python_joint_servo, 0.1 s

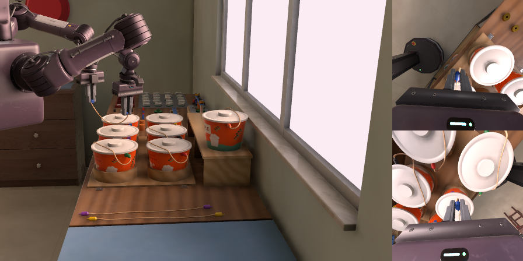R joints 125 38 -116 110 -69 25 77, 459 -124 230, 1 13 -99, -100 9 0, 12. L joints 127 32 -123 103 -72 28 61, 485 160 229, 0 0 -100, 100 -9 0, 12. Torso joints 702. Base. Camera -561 -1469 644, 70 66 -28, 69 -72 2
right.servo_j([2.176, 0.663, -2.027, 1.928, -1.203, 0.442, 1.350])
right.gripper.move(0.012)
left.servo_j([2.225, 0.560, -2.142, 1.800, -1.259, 0.481, 1.068])
left.gripper.move(0.012)
torso.move(0.702)
base.move(0.000, 0.000, 0.000)

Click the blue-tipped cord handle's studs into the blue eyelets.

right.servo_j([2.178, 0.666, -2.026, 1.932, -1.203, 0.441, 1.351])
right.gripper.move(0.008)
left.servo_j([2.226, 0.561, -2.140, 1.803, -1.260, 0.481, 1.071])
left.gripper.move(0.008)
base.move(0.034, 0.043, 0.000)
